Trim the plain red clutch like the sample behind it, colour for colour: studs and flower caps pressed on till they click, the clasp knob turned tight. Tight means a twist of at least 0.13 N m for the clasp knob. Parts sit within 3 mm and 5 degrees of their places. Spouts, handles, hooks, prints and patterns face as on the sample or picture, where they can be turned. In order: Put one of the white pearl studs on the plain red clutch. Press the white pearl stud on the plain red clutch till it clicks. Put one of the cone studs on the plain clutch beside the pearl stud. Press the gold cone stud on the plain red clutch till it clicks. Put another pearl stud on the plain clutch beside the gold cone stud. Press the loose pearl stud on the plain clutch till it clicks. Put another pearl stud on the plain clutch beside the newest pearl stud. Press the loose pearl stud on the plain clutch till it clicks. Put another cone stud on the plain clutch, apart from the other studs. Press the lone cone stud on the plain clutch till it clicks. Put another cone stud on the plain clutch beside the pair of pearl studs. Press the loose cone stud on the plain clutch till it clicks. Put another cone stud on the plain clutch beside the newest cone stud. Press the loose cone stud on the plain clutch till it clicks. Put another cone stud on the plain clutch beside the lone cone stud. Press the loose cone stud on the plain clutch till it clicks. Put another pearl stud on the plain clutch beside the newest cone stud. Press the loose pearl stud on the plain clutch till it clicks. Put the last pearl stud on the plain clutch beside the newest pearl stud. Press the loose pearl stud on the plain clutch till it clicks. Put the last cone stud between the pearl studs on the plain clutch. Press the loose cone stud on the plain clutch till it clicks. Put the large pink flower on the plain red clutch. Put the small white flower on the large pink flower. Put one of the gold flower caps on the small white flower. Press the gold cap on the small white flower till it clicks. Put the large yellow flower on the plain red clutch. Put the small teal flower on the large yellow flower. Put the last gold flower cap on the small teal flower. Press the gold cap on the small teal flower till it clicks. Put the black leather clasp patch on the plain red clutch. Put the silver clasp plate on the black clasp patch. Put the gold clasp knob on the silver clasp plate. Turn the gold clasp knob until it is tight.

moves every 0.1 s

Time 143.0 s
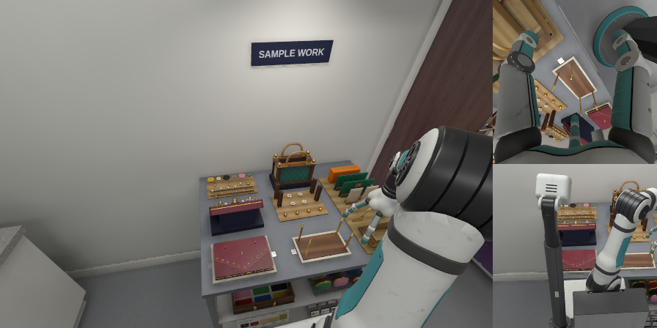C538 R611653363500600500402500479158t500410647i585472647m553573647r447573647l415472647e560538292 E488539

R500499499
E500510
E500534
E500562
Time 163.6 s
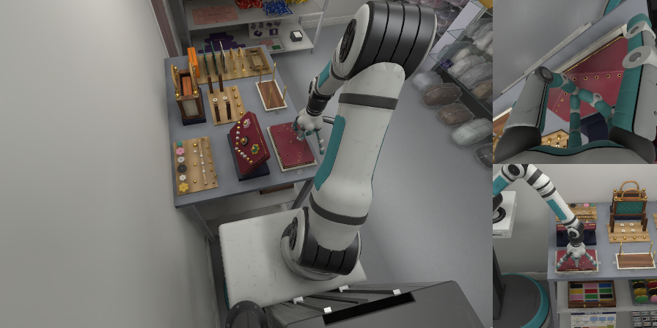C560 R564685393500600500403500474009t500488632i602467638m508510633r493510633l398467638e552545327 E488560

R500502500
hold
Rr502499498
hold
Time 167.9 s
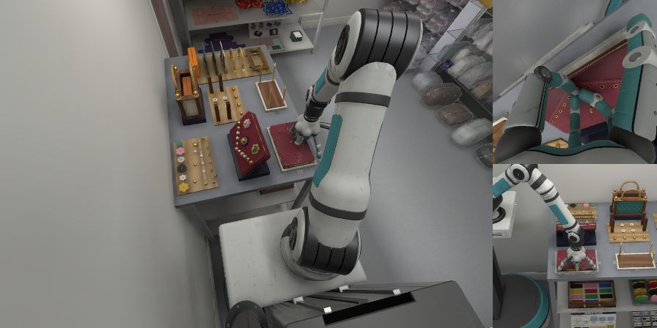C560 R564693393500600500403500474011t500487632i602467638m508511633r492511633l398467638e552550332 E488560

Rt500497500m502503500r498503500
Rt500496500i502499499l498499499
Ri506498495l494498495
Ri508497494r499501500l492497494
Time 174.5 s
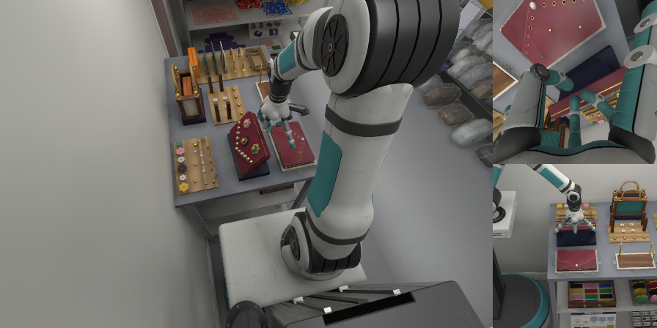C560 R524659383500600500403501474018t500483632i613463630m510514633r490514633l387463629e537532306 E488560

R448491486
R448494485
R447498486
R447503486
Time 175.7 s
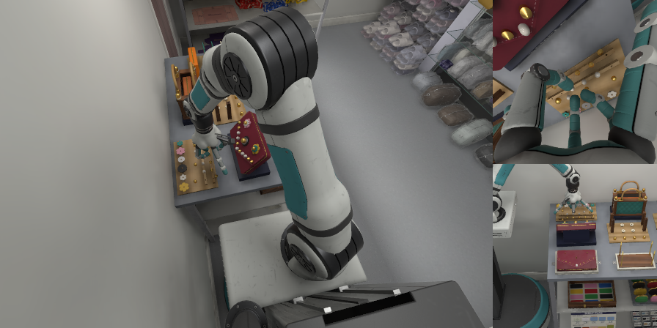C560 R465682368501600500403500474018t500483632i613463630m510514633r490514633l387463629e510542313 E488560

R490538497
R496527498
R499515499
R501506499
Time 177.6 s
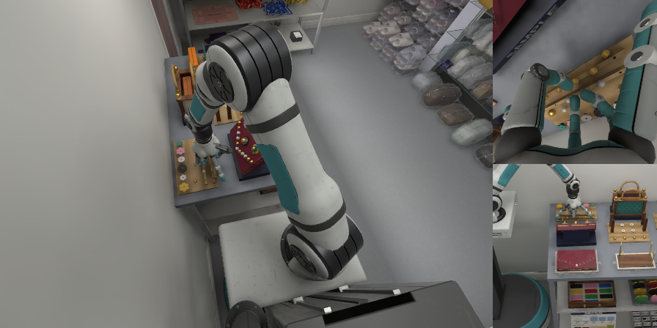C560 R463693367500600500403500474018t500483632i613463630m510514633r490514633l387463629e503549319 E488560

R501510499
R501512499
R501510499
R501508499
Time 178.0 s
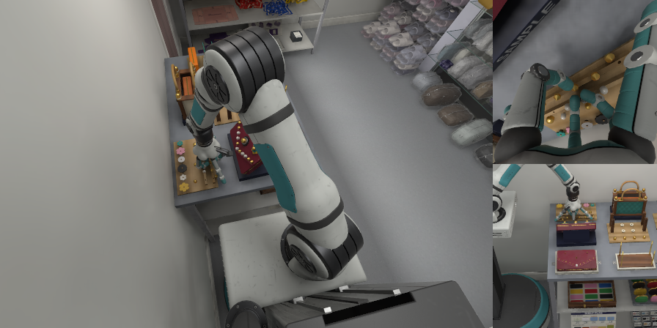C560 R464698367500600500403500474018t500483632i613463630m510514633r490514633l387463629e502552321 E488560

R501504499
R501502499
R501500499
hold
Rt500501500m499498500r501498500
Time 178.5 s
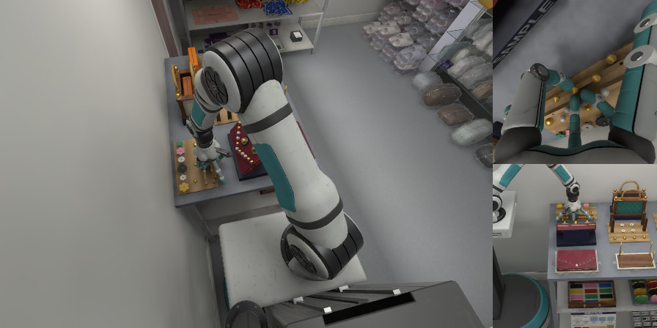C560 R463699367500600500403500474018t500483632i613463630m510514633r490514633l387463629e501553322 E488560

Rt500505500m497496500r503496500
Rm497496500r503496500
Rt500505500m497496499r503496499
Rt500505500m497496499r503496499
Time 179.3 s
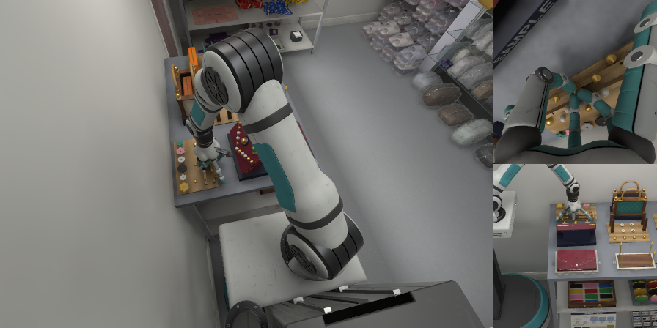C560 R463699367500600500403500474007t500488633i612463630m507509633r493509633l388464630e501552322 E488560

Rt500503498i495502504
Ri496502504l506502505
Ri494502505l506502505
hold
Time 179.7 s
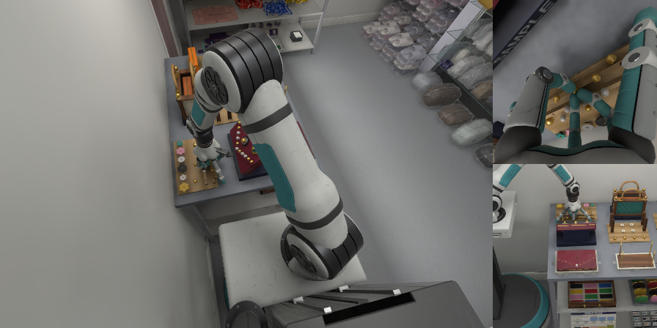C560 R463699367500600500403500474008t500488633i606466636m507509633r493510633l396466636e501552322 E488560

Ri497501502l505502503
R501497499i498501501l503501502
R501495499i498501501l502501501
R501493500i496501502
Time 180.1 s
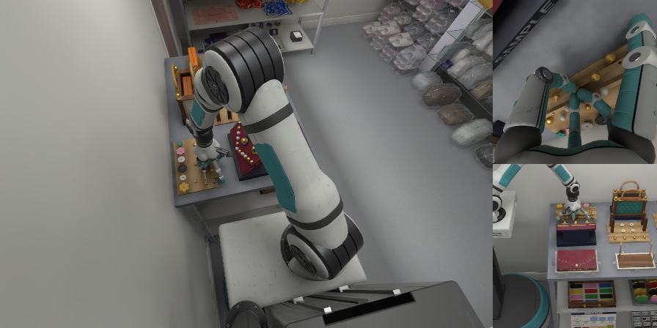C560 R463698367500600500403500474007t500489633i602467638m507509633r493509633l400468639e501552321 E488560

R501491500
R502483500500499500500
R504473500
R508460501500498500500
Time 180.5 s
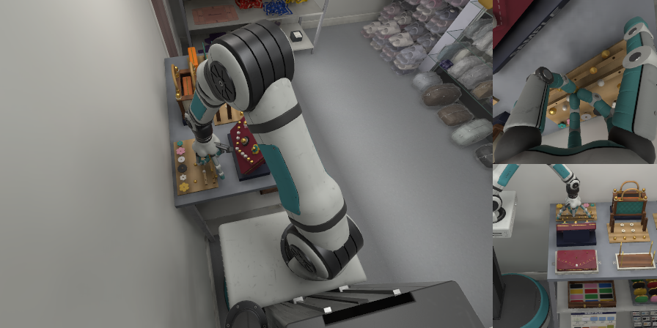C560 R464689367500600500404500473007t500489633i599468639m507509633r493509633l400468639e504548318 E488560

R513452503500497500500
R521450506500496500500
R528452508500496500500
R535457510500496500500
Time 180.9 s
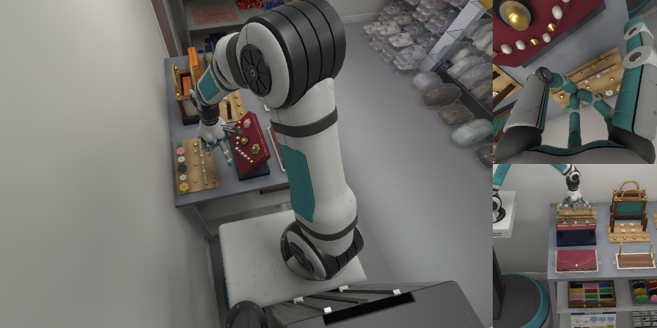C560 R473669371499600500405500468007t500489633i599468639m507509633r493509633l400468639e515538310 E488560

R540463512500496499500
R544469514500496499500
R548475514499496499500
R551482514499496500500
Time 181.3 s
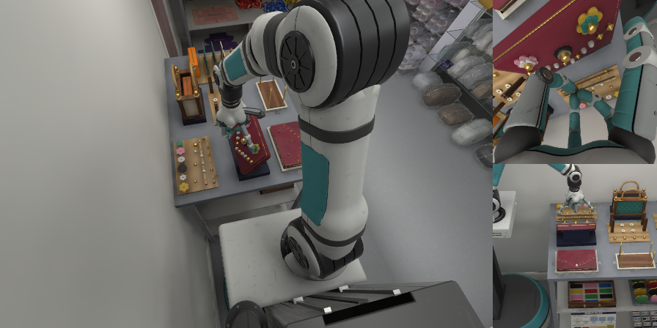C560 R492657377500600500408500462007t500489633i599468639m507509633r493509633l400468639e526532304 E488560

R553488515500496500500
R554495516501497499500
R554501516501497499500
R553508515500496499500
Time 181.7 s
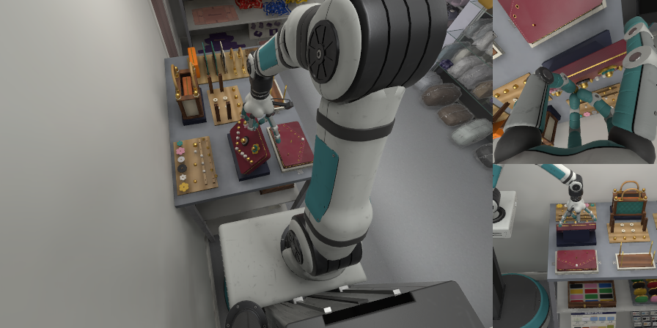C560 R515656384500600500410500457007t500489633i599468639m507509633r493509633l400468639e533531304 E488560

R552513514500496500500
R552517514500496500500
R551520514500496499500
R549524514501496499500
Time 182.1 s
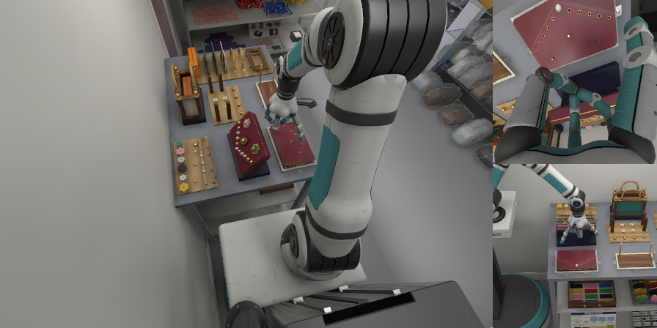C560 R536664390500600499413499451007t500489633i599468639m507509633r493509633l400468639e539534312 E488560

R547526513501497499500
R545529513501497499500
R542531512500496500500
R535531510500497500500
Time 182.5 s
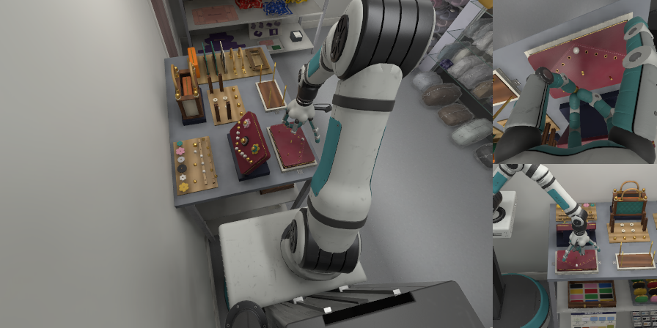C560 R555677396499600499415499447007t500489633i599468639m507509633r493509633l400468639e546541323 E488560

R526528507501498499500
R515520503
R506513501
R501506499
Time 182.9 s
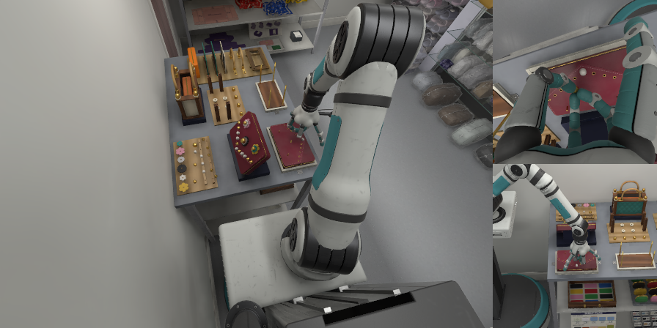C560 R560685398500600500416500446007t500489633i599468639m507509633r493509633l400468639e550547329 E488560

R500503499
hold
hold
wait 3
Rt500503497r502499499
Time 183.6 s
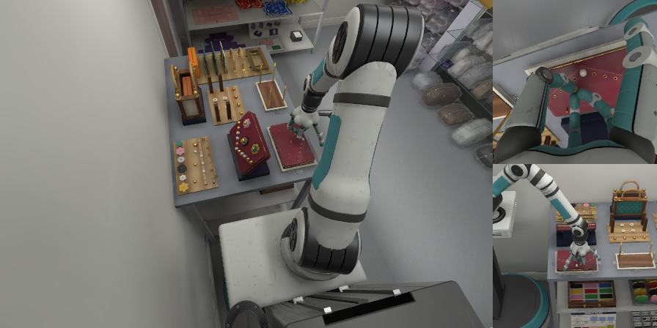C560 R560685398500600500416500446007t500489633i599468639m507509633r493509633l400468639e550547330 E488560

R500499498
hold
hold
hold
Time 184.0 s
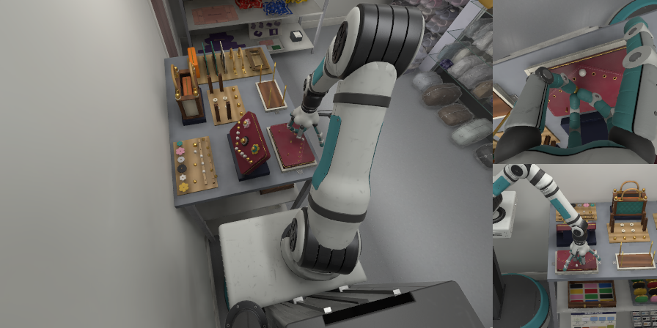C560 R560685397500600500416500446007t500489632i599468639m507509633r493510633l400468639e550547330 E488560

hold
hold
hold
R500505500
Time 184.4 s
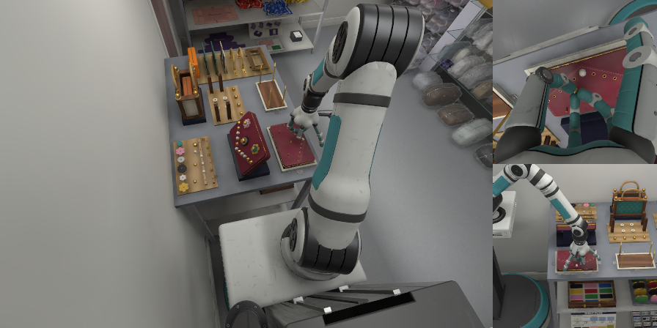C560 R560686397500600500416500446007t500489632i599468639m507509633r493510633l400468639e550547330 E488560

R499510500
R499512500
R500509499
R501506499t500502499r502498498
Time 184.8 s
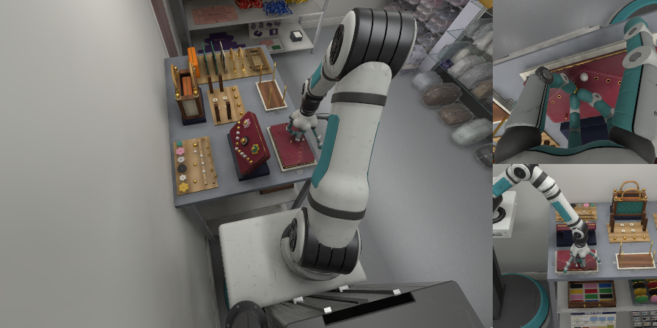C560 R560690397500600500416500446007t500489632i599468639m507509633r493510633l400468639e550549332 E488560

R501503499
R500501499
hold
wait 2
R501500500
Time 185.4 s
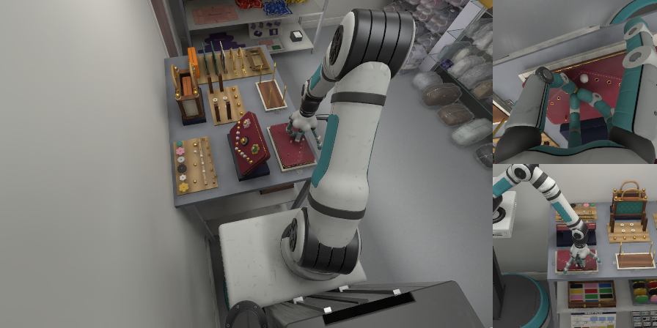C560 R560691398500600500416500446007t500489633i599468639m507509633r493510633l400468639e550550333 E488560

R501502500
R500502499
R500502499
hold
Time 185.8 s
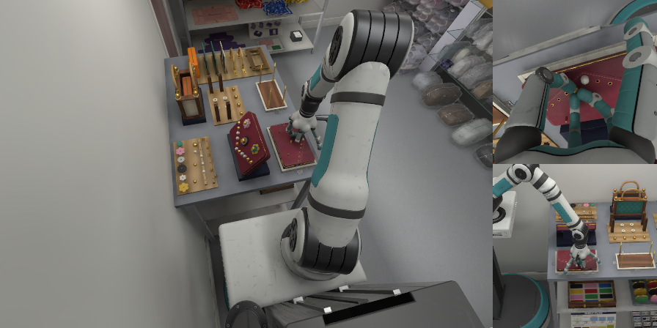C560 R560692398500600500416500446007t500489633i599468639m507509633r493510633l400468639e550551334 E488560

hold
hold
R500500499
R500501499t500501499m498499498
Rm499500500r501500500
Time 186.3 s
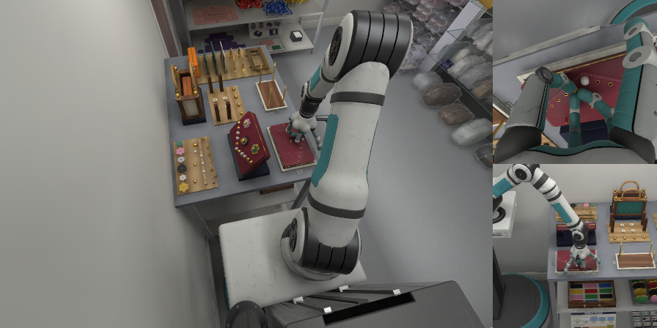C560 R560693398500600500416500446007t500489633i599468639m507509633r493510633l400468639e550551334 E488560

R501500499t500499500m500501500r500501500
Rm501501500r499501500
Rt500498500m501501500r499501500
Rt500496500i506498496m502503500r498503500l494498496
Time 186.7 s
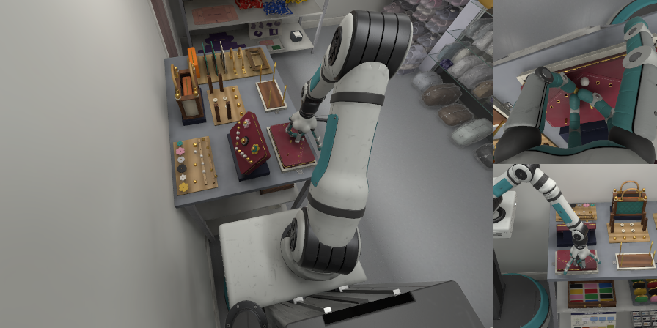C560 R560693398500600500416500446010t500488633i599468639m508510633r492510633l400468639e551551334 E488560

Rt500495500i510497493m503504500r497504500l491497494
Ri511497492r498503500l491497493
Rm501502500l493498494
Ri505498496
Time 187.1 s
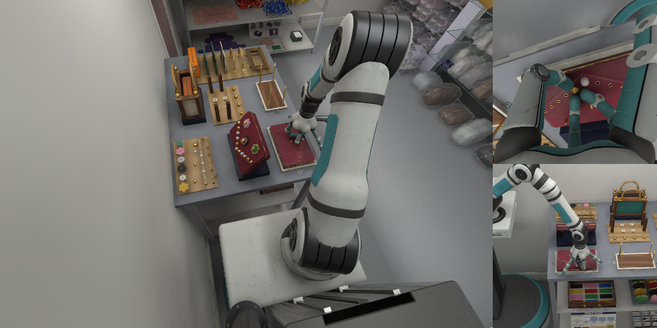C560 R560693398500600500416500446018t500483633i610465632m510514633r490514633l392465633e551551334 E488560

Rl498499498
Rl498499498
hold
Rl496499496
hold
R500499499
R500497499l498499498
R500494499l496498496
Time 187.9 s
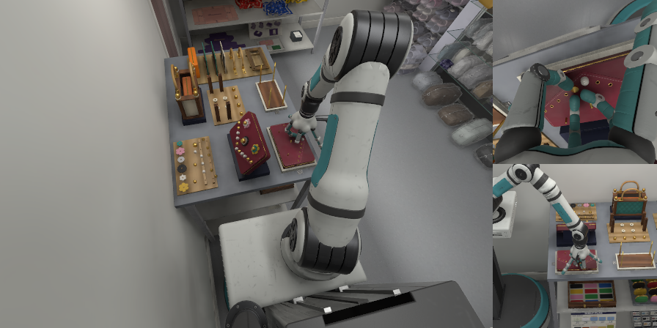C560 R560692398500600500416500446019t500483633i613463629m510514633r490514633l392465634e551551334 E488560

R500493499
R500493499l497499498
Rl497499497
Rl497499497
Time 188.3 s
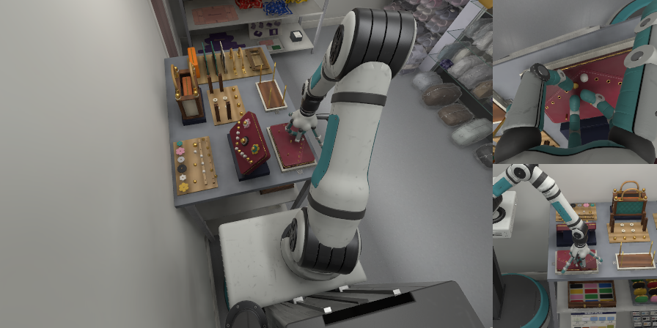C560 R560690398500600500416500446019t500483633i613463629m510514633r490514633l389464631e550549333 E488560

Rt500502500m499499500r502498500
Rt500505500m497496500r503496500
R501499499r503496500l499500499
Rt500505500m497496500r503495499
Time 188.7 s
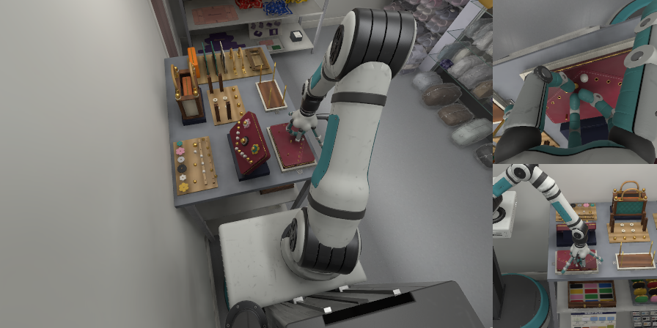C560 R560690398500600500416500446010t500487633i613463629m508511633r492510633l388463629e550549333 E488560

Rt500505500m497496500r503495499
Rt500505500m497496500r504496500
Rt500505500m497496500r504496501
Rt500505500m495495501r505495502
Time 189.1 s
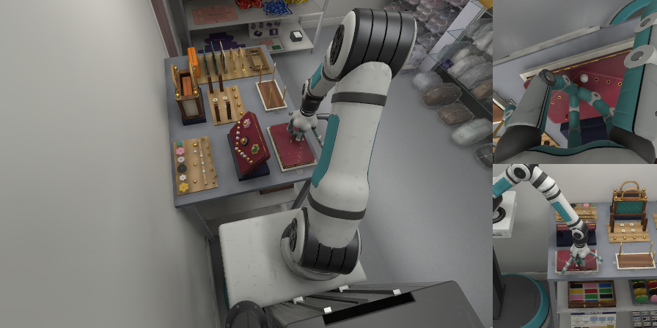C560 R560690398500600500416500446001t500493633i613463629m507507634r494506635l387463629e550549333 E488560

Rt500503498m496497497r503497497l501500501
Rt500506495i495502504m494495494r506494494l506502505
Rt500503497i493502506m496497495r505497496
R500502499m496497497l506502505
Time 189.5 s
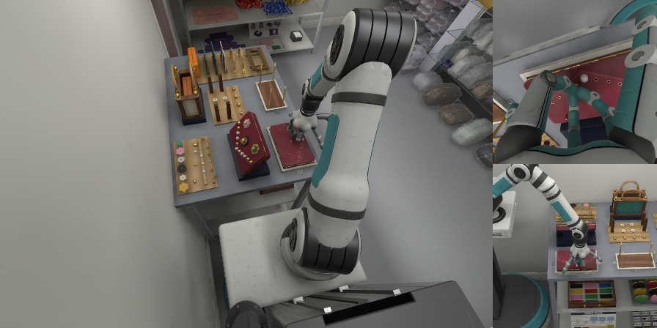C560 R560690398500600500416500446000t500494633i608465634m506505634r494505635l392465633e550549333 E488560

R500505499i494502505l505502504
R500507499l505502504
R501510499t500504498i499501501m495496496r505496496l502501502
R501512499i502500499l499500500
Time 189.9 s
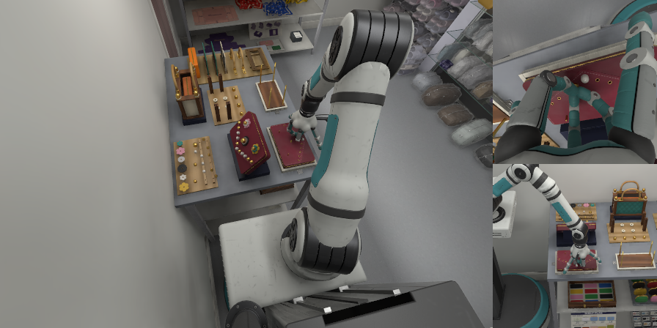C560 R560692399500600501416501446000t500495631i604466637m507506634r494506635l396466637e551550334 E488560

R501515498i503499498l498499498
R501517498i503499497l498499498
R501519498i504499497
hold
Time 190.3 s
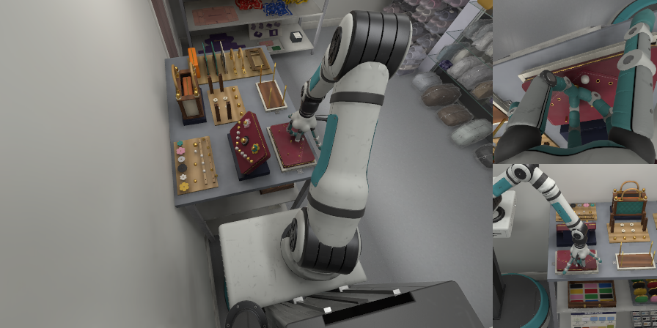C560 R560692399501600501416501446000t500495629i606466635m507507633r494506633l394466635e551551336 E488560

R502519498
hold
hold
R501511498t500501501i502499498m495496498r504495498l499500499
R501504498t500495503i503498497m499501499r500501499l497499497
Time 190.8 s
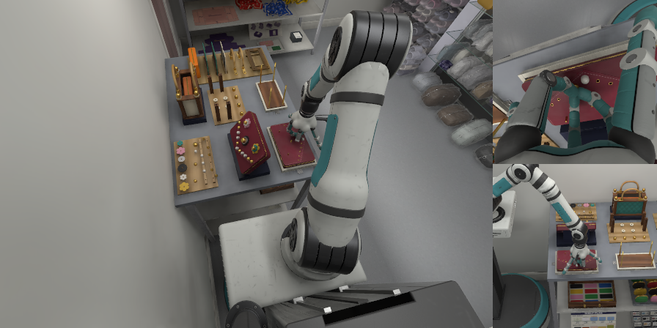C560 R560692399500600501416501446000t500495629i608465634m507507633r494506634l394465634e551551335 E488560

R502497498t500489503i504498496m503506499r496507499l494498495
R502490499t500487503m504508500r495509499
R501487499t500488503i504499496
R500488498t500495501
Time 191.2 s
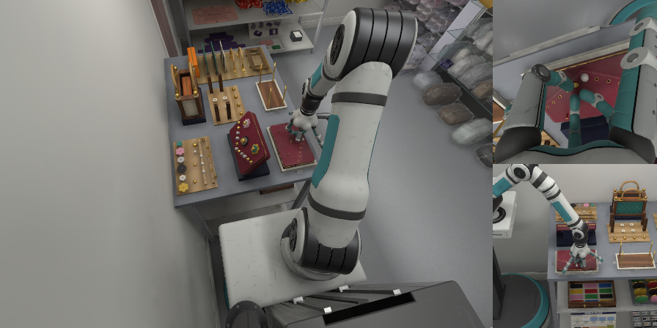C560 R560689398500600500416500446018t500483633i610464632m510513632r490514632l388464630e550549332 E488560

R500492498m501502500
R500496499i504499496
R500498499
hold
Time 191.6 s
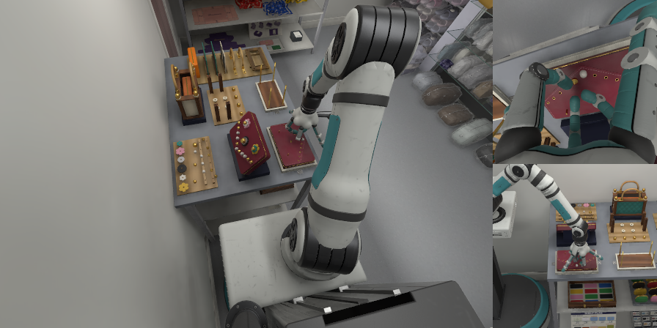C560 R560687398500600500416500446021t500481633i611464631m511515633r489515632l387464629e550548331 E488560

hold
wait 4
R499489499t500502499i502499498m499499500r500499500
R495478499500499500500t500504497i501500499m498497498r502497498l502501502
R484468498500497500500t500501499i502499498m499499499r501499499l499500500
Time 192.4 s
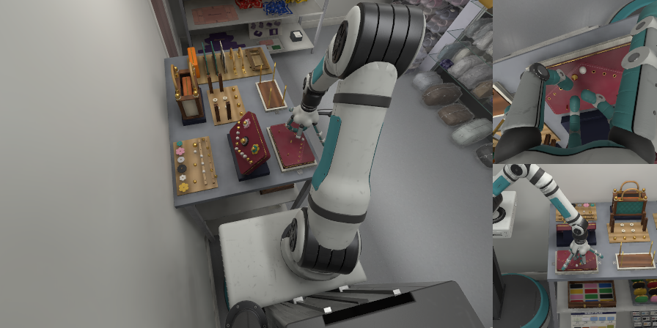C560 R559683397500600500416500446019t500483632i611464631m510514632r489514632l388464630e549545328 E488560

R473463496500496500500t500500501i503499497m500500501r500500501
R463462495500495500500m501501501
R457466494500494501500
R452472493500494501500
